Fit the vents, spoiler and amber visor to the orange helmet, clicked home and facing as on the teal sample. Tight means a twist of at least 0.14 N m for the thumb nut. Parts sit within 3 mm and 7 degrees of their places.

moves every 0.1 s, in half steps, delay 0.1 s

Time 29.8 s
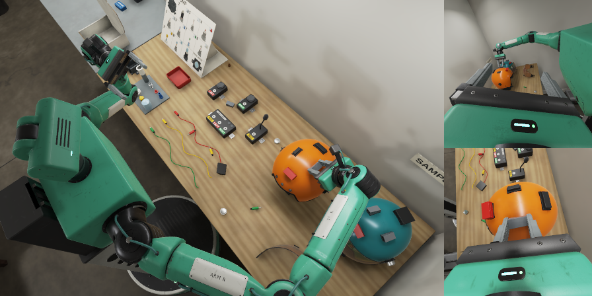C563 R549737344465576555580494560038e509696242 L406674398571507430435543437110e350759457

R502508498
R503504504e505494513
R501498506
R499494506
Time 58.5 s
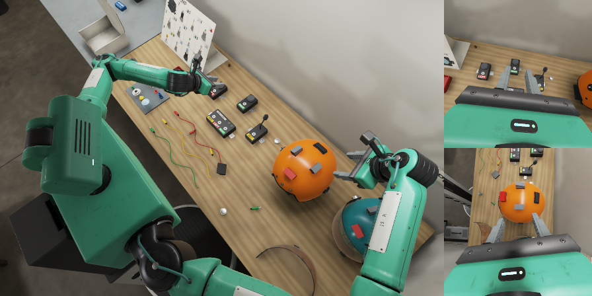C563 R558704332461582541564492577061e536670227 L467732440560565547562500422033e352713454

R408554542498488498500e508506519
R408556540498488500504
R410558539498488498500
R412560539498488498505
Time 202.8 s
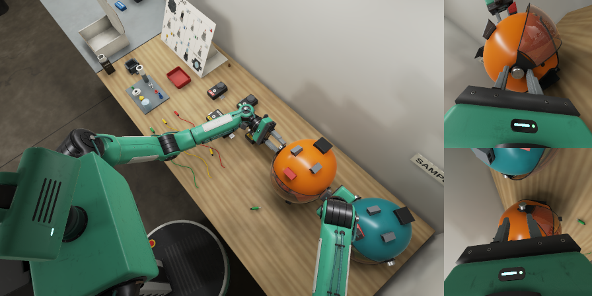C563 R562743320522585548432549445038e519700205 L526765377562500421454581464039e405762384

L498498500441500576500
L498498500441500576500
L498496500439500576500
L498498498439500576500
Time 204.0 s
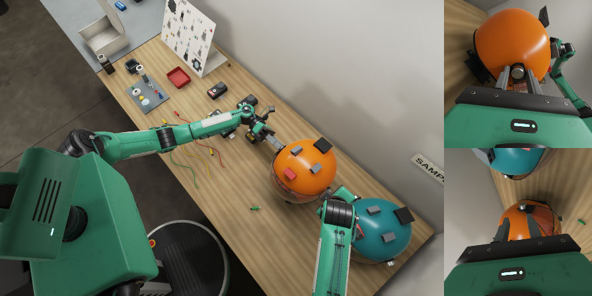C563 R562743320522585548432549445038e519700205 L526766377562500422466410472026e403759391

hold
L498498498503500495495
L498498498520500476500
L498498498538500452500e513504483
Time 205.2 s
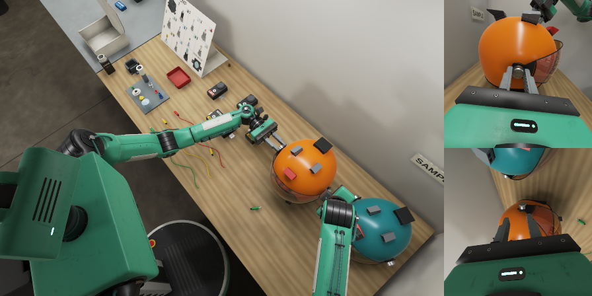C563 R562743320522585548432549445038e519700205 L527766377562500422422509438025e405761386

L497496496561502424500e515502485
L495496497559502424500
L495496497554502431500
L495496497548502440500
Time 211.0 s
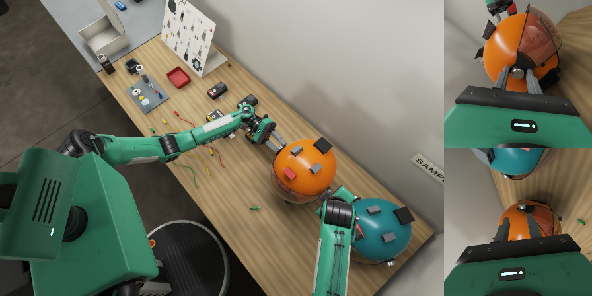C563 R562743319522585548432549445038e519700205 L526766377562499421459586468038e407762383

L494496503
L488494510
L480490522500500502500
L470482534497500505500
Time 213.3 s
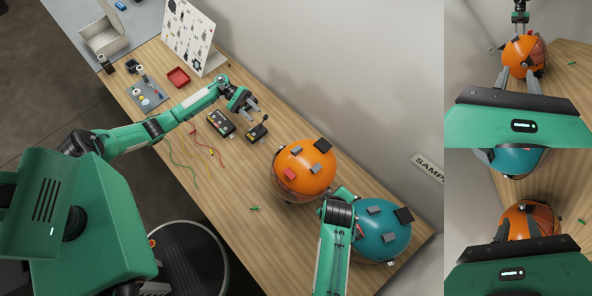C563 R561743320522585548432549445038e519700205 L502750408562500421439563452038e389757401

hold
hold
hold
hold
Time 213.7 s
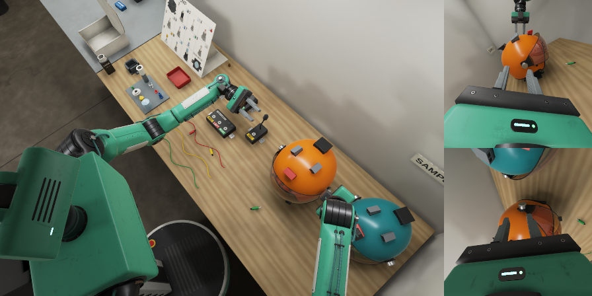C563 R561743320523585548432549445038e519700205 L502750408562500421439563452038e389757401

hold
hold
hold
hold
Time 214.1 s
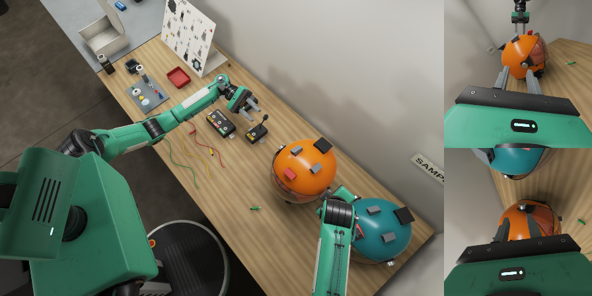C563 R561743320523585548432549445038e519700205 L502750408562500421439563452038e389757401

done
